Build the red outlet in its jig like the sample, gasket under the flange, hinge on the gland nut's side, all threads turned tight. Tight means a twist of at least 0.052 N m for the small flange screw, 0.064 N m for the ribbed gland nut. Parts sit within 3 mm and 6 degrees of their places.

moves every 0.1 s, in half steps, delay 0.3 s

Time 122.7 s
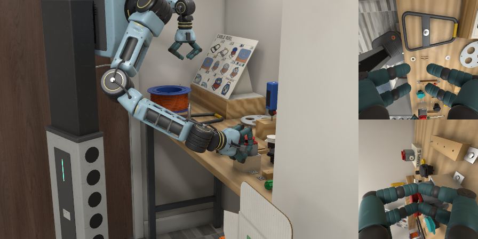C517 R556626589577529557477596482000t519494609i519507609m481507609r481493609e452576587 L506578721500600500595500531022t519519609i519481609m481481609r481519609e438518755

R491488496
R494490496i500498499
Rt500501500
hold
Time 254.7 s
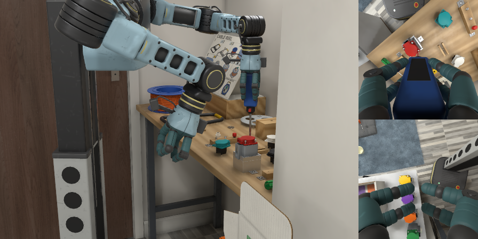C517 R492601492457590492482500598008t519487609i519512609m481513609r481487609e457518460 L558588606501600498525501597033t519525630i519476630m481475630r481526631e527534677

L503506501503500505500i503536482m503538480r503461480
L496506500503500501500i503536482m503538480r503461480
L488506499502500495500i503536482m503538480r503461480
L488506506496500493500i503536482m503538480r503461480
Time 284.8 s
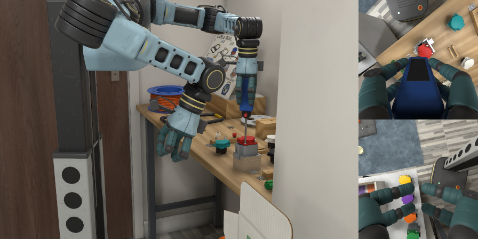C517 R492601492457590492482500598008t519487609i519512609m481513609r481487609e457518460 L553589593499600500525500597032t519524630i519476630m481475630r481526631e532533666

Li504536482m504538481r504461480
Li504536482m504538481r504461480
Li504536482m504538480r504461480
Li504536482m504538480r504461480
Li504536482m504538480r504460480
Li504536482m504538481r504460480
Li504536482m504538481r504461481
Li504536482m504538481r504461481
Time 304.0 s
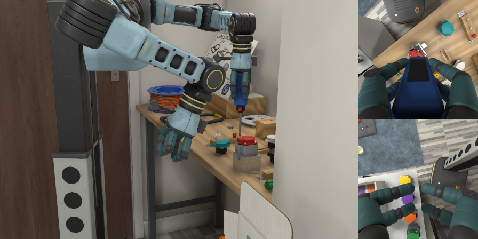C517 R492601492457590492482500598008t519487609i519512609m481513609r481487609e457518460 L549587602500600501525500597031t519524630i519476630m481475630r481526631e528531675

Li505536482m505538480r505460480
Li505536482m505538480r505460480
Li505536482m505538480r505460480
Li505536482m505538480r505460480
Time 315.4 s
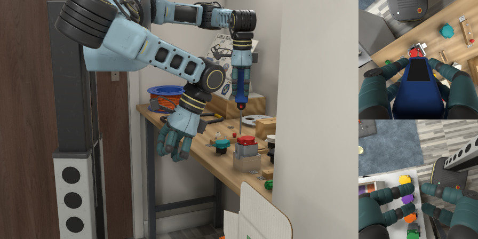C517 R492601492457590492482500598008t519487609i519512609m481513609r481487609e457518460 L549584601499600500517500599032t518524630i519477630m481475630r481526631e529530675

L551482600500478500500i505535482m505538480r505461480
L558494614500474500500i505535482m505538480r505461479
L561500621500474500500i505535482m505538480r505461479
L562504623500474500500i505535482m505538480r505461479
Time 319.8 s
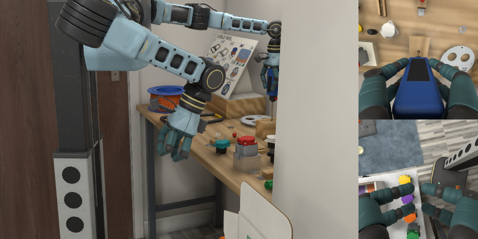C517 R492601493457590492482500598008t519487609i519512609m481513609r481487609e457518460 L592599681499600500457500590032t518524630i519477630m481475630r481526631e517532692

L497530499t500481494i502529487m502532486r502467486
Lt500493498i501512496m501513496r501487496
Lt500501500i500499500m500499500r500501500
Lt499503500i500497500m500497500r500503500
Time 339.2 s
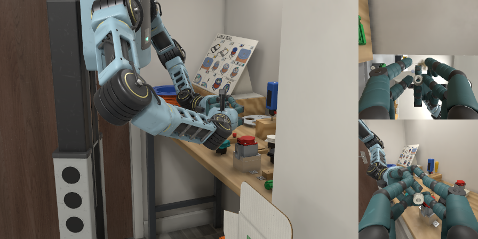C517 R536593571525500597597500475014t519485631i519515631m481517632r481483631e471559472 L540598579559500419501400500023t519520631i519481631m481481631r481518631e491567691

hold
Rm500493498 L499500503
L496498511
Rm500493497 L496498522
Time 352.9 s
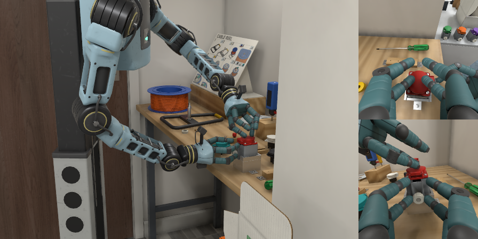C517 R543630593594500534534511407025t519479631i519521631m481517630r481483629e441586539 L557616598535557425409500458012t519514631i519486631m481486631r481514631e500554697

R496520515349500446500t500506500i500495500m500501501r500498501e519504502
R499520512355500448500m500502501r500497501e521506501
R502512504420500471500t500504500i500495500e516506492
R502498499508500503500t500504498i500494498m500492498r500507498e509506478
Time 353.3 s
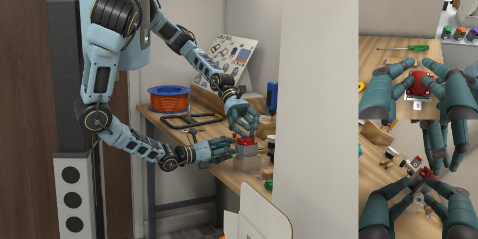C517 R542632597594500535523425438023t519481631i519520631m481518630r481483630e441585542 L557616598535557425409500458012t519514631i519486631m481486631r481514631e500554697

R503486492585500531500t500510496i500486495m500483494r500516495 Lm500497502
R504482487629500547500t500500501i500500501m500496500r500504500
R504482482646498554500t500501500i500498500m500495499r500504499 Lr500505502
R507486479651498556500t500495502i500506503m500498501r500502501
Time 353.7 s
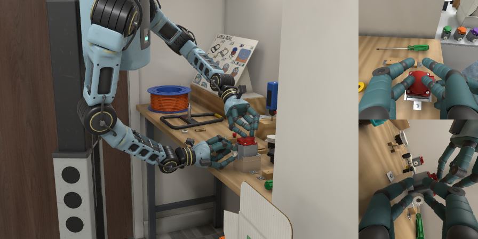C517 R542634598594500534511405469010t519487630i519513630m481517631r481483630e444586541 L557616598535557425409500458012t519514631i519486631m481486631r481514631e500554697

R508490476651500556500i500504501m500496500r500503500
R510496475651500556500r500504500 Lm500496501
R510500475651500556500m500495499r500505500
R510506475651500556500
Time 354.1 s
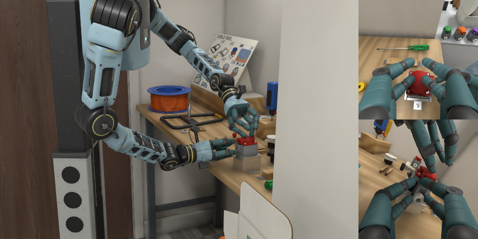C517 R543631596594500535532458415008t519487631i519511630m481517632r481483631e445588534 L557616598535557425409500458012t519514631i519486631m481486632r481514631e500554697

R509512478651500556500m500494498r500506499
R508516480651500556500t500496500i500504500m500498498r500502498
R507520483651500556500t500493500i500507500m500502498r500498498
R504522487646500554500
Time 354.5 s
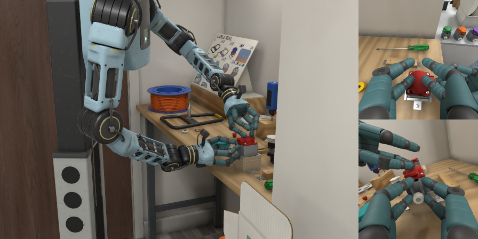C517 R544631592594500535532540414012t519486631i519514631m481517632r481483632e449589526 L557616598535557425409500458012t519514631i519486631m481486631r481514631e500554697

R503512492580502529500m500502499r500498499
R498498496492502497500m500502500r500498499 Lm500497501
R496486504415500469500m500502501r500498500
R494482510371500453500 Lm500497500r500505501
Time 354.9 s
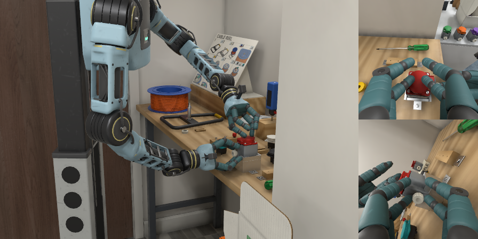C517 R545634590594500535511595471024t519480631i519520631m481518630r481481631e455589521 L557616598535557425409500458012t519514631i519486631m481486631r481514631e500554697

R491482513355500448500
R491486518351500445500
R490490521349500444500
R491494522349500444500 Lr500505502
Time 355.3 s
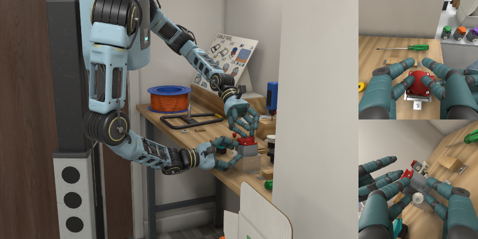C517 R544632590594500535520582447026t519479631i519521631m481520631r481479631e453589522 L557616598535557425409500458012t519514631i519486631m481486631r481514631e500554697

R491500522348500443500
R491506522349500444500 Lm500497501
R492512520347500445500
R494516519347500445500t500503500i500497500m500496500r500503500
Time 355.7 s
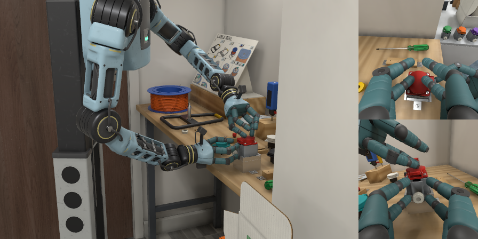C517 R543630594594500535535502406026t519479631i519521631m481521631r481479631e447588528 L557616598535557425409500458012t519514631i519486631m481486631r481514631e500554697

R495520516347500445500t500505500i500495500m500494500r500504500
R497520513354500446500t500505500 Lm500498502r500505503
R498512505421500473500t500504500i500495500m500499500r500504500
R500498500509500504500t500501500i500498500m500496499r500501500
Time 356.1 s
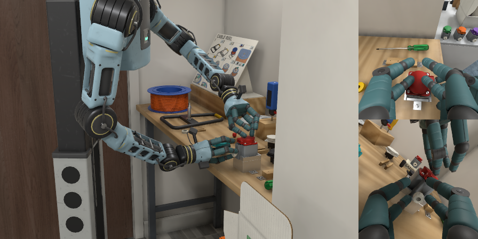C517 R542632597594500535525433431025t519479631i519521631m481520631r481479631e444587536 L557616598535557425409500458012t519514631i519486631m481486631r481514631e500554697

R503486492586500533500t500505498i500492497m500489496r500508497
R504482487629500547500t500509496i500486494m500482493r500515494
R507484483645500552500t500510496i500485493m500481492r500517493
R507486479651500554500t500506498i500490496r500515494
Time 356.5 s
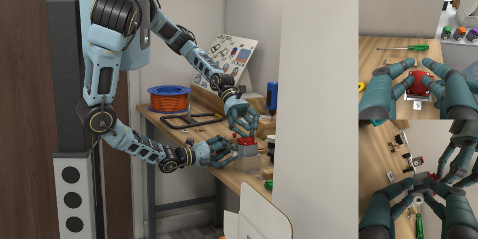C517 R542634598594500534511405470014t519485631i519515631m481518632r481483631e444586541 L557616598535557425409500458012t519514631i519486631m481486632r481514632e500554697

R508490476653500555500t500501500i500497499m500484494r500513495
R507496474653500555500t500494503i500510505m500498500r500502501 Lm500498500r500506501
R507502474653500555500t500494503
R508506476651500556500r500503501
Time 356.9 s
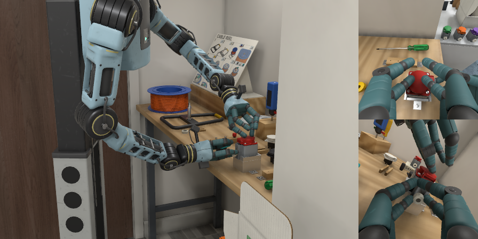C517 R543631596594500535531457415000t519492628i519505627m481516631r481484630e445588535 L557616598535557425409500458012t519514631i519486631m481486632r481514632e500554697

R509512478651500556500m500496499r500504500
R508516480651500556500t500496500i500505500m500499498r500501499
R507520483653500555500t500493500i500507500m500503499r500497499
R506522486648500553500r500496499
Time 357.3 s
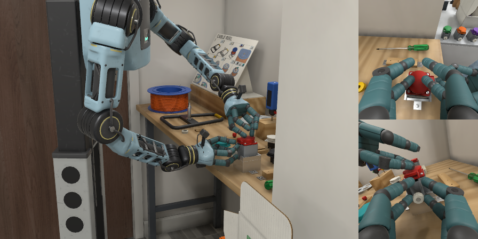C517 R544631592594500535532540414011t519486631i519513631m481517632r481483632e449589527 L557616598535557425409500458012t519514631i519486631m481486631r481514631e500554697

R503512492580500529500m500503499
R498498496492500497500m500502500
R496486504415500469500
R493480508371500453500 L497510499r500505502
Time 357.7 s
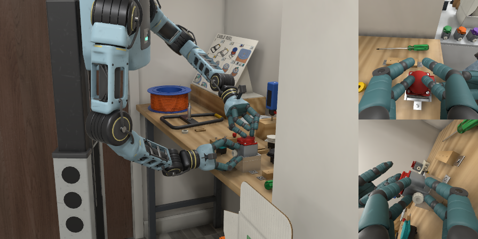C517 R545634590594500535511595471023t519480631i519520631m481520631r481480631e455589522 L557616598535557425409500458012t519514631i519486631m481486631r481514631e500554697

R491482513355500448500
R491484518349500446500
R490490521349500444500
R491494522349500444500
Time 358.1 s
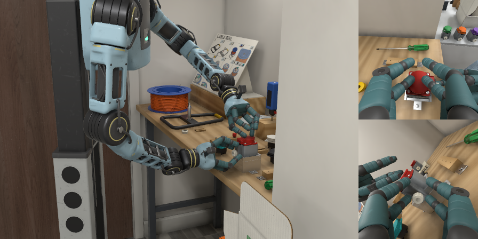C517 R544632590594500535523576439025t519479631i519521631m481521631r481479631e454589522 L557616598535557425409500458012t519514631i519486631m481486631r481514631e500554697

R491500522349500444500
R491506522349500444500
R492512520349500444500 Lr500505503
R493516517349500444500t500504500i500496500m500497500r500504500
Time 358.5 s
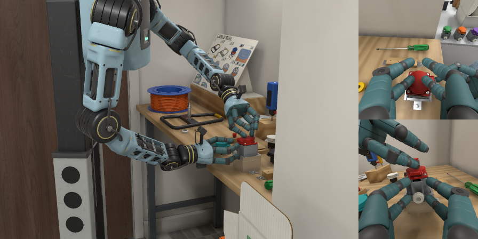C517 R543630594594500535535501406025t519479631i519521631m481521631r481479631e447588528 L557616598535557425409500458012t519514631i519486631m481486631r481514631e500554697

R496520513349500444500t500505500i500495500m500495500r500505500
R497522513349500446500t500505500i500495500r500505500 Lm500498501
R499518507383500458500t500504500i500496500m500495500r500504500 Lr500506502
R500512504t500503499i500495498m500495498r500506498
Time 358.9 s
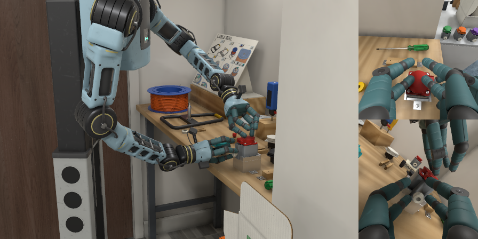C517 R542632597594500535523425438022t519481631i519519631m481520631r481480631e444587536 L557616598535557425409500458012t519514631i519486631m481485631r481514631e500554697

R500506500468500489500t500507497i500488495m500488495r500513495
Rt500508496i500486493m500484493r500516493
Rt500506497i500490495m500486494r500514494
Rt500502499i500496498m500487495 Lm500499501
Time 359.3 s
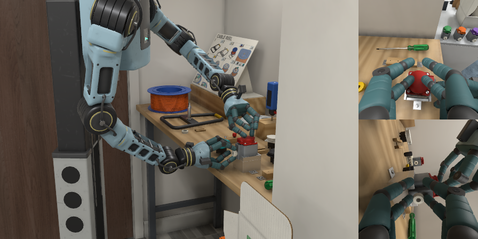C517 R542635598594500535503400491011t519486631i519514630m481517631r481483631e444586542 L557616598535557425409500458012t519514631i519486631m481485631r481514631e500554697

R499500498503500501500t500498500i500502501m500490496r500510496
R501494497536500513500t500494502i500508503m500497499r500503499
R502486495580500529500t500495502i500507503m500496499r500504499
R502480490620500542500t500501500i500499500m500489496r500510496
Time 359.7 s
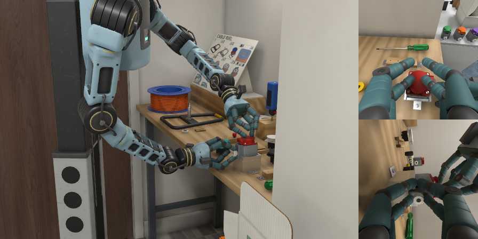C517 R542635598594500535502400494000t519491628i519505626m481517631r481484631e444586542 L557616598535557425409500458012t519514631i519486631m481486631r481514631e500554697

R504478487641500552500t500508497i500490496m500482493r500518493 Lm500498500r500506501
R506482481649500555500t500510495i500485493m500479490r500521490
R507486479651500556500t500506497i500490495m500481491r500520491
R508490476653500555500t500502499i500496498m500484493r500517493
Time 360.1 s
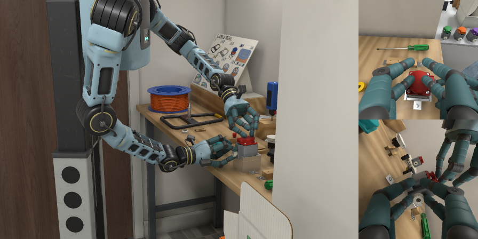C517 R542633598594500535516412456005t519488629i519509628m481517631r481484631e444587540 L557616598535557425409500458012t519514631i519486631m481486631r481514631e500554697

R507496474653500555500t500496502i500505502m500494498r500507498
R507502474653500555500t500493503i500510503m500498499r500503499
R507506474651500556500i500509503
R508512476651500556500t500499500i500501500m500492497r500508497
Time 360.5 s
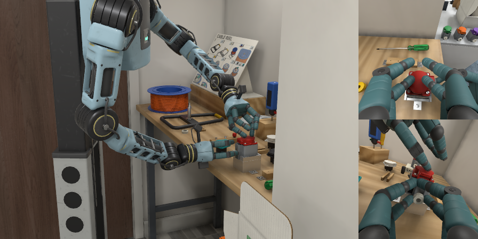C517 R543630595594500535534478409000t519492627i519504626m481516630r481484631e445588532 L557616598535557425409500458012t519514631i519486631m481486631r481514631e500554697

R507516479651500556500t500505498i500493498m500487496r500513495 Lr500505502
R504520482651500556500t500503498i500495498m500490496r500510496
R504522487646500554500t500497501i500504501m500497499r500503499 Lm500498501
R500512491580500529500t500490502i500513503m500503500r500497500
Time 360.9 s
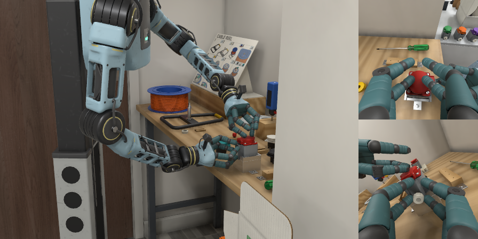C517 R544631592594500535530550419009t519486630i519512629m481517630r481483631e450589525 L557616598535557425409500458012t519514631i519486631m481486631r481514631e500554697

R496498497492500497500t500490503i500514504m500505501r500496500
R495486503415500469500m500505501r500496500
R494480510371500453500i500505501m500503501
R493482513355502448500r500499500
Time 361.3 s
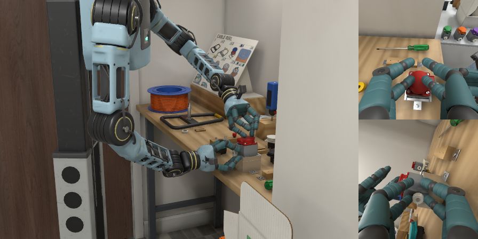C517 R545634590594500535509597477014t519483630i519514629m481518630r481481631e456589521 L557616598535557425409500458012t519514631i519486631m481486631r481514631e500554697

R491484518349502444500
R490490521349500444500 Lr500505503
R491494522349500444500
R491500522349500444500 Lm500498502
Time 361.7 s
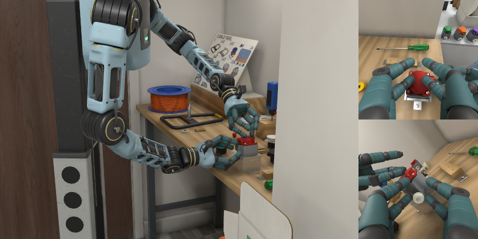C517 R544631591594500535528561426026t519479631i519521631m481521631r481479631e452589523 L557616598535557425409500458012t519514631i519486631m481486631r481514631e500554697

R491506522349500444500
R492512520347500445500 Lm500499501
R494516519347500445500t500504500i500497500m500496500r500503500
R496520513349500444500t500505500i500495500m500494500r500505500
